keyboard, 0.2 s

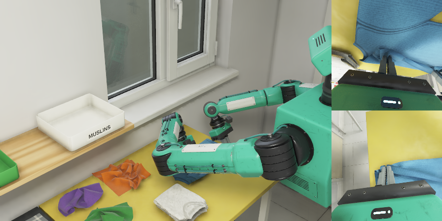R 294 1097 1571, 42 83 -38, -67 0 -74, 4. L 111 1095 1454, 41 83 -39, 68 1 74, 4. Base. Camera 1907, 0 49 87, 100 0 0

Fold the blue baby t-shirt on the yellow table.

R> f1 L> a1 f3 w1
